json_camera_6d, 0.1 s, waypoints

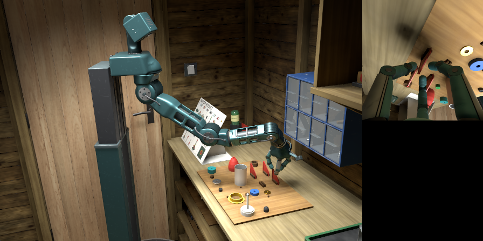R 449 227 1567, -1 82 57, -96 15 -22, 29, tips 0 -23 153, 20 11 153, -20 12 153. Base. Camera 1627, -5 -95 -32
{"arm": {"position": [0.449, 0.227, 1.567], "rotation": [0.265, 0.549, -0.792, -0.964, 0.147, -0.221], "gripper": 0.029, "thumb": [0.000, -0.023, 0.153], "index": [0.020, 0.011, 0.153], "middle": [-0.020, 0.012, 0.153]}, "base": [0.000, 0.000, 0.000]}

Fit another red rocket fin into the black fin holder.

{"arm": {"position": [0.449, 0.229, 1.567], "rotation": [0.272, 0.541, -0.796, -0.962, 0.152, -0.225], "gripper": 0.029, "thumb": [0.000, -0.023, 0.153], "index": [0.020, 0.011, 0.153], "middle": [-0.020, 0.011, 0.153]}, "base": [0.000, 0.000, 0.000]}
